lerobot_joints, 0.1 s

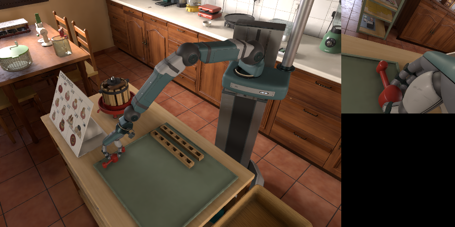R joints 42 74 62 5 19, 625 -469 858, 17 11 -98, 54 -84 0, 26, tips 15 25 124, 22 67 125, 4 65 125. Torso joints 748. Base. Camera 1173 113 1715, -70 -34 -63, -43 90 -2
{"j1.pos": 41.7, "j2.pos": 74.1, "j3.pos": 62.1, "j4.pos": 5.3, "j5.pos": 19.5, "grip.pos": 27, "thumb_x.pos": 14.7, "thumb_y.pos": 25.0, "thumb_z.pos": 124.4, "index_x.pos": 21.7, "index_y.pos": 67.3, "index_z.pos": 125.5, "middle_x.pos": 4.0, "middle_y.pos": 64.9, "middle_z.pos": 125.1, "t1.pos": 748.3, "forward.pos": 0.0, "left.pos": 0.0, "turn_left.pos": 0.0}

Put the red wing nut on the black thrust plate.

{"j1.pos": 41.7, "j2.pos": 72.3, "j3.pos": 63.5, "j4.pos": 5.5, "j5.pos": 19.4, "grip.pos": 12, "thumb_x.pos": 16.7, "thumb_y.pos": 46.1, "thumb_z.pos": 118.4, "index_x.pos": 20.9, "index_y.pos": 53.4, "index_z.pos": 121.5, "middle_x.pos": 4.3, "middle_y.pos": 60.1, "middle_z.pos": 123.3, "t1.pos": 748.4, "forward.pos": 0.0, "left.pos": 0.0, "turn_left.pos": 0.0}
